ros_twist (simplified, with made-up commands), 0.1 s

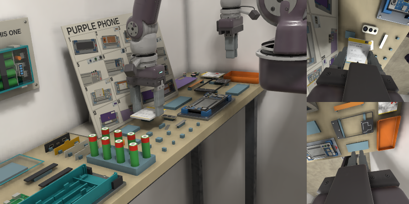R 371 -256 126, -1 0 -100, 0 -100 0, 12. L 445 148 52, 1 0 -100, -100 -1 -1, 63. Base. Camera -137 954 394, 54 -78 -31, -83 -55 -7

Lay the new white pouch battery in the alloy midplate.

right_twist: {linear: {x: 0.000, y: 0.000, z: 0.000}, angular: {x: 0.00, y: 0.00, z: 0.00}}
right_gripper: {position: 0.012}
left_twist: {linear: {x: -0.092, y: -0.211, z: -0.002}, angular: {x: 0.00, y: 0.00, z: 0.00}}
left_gripper: {position: 0.055}
cmd_vel: {linear: {x: 0.000, y: 0.000}, angular: {z: 0.00}}
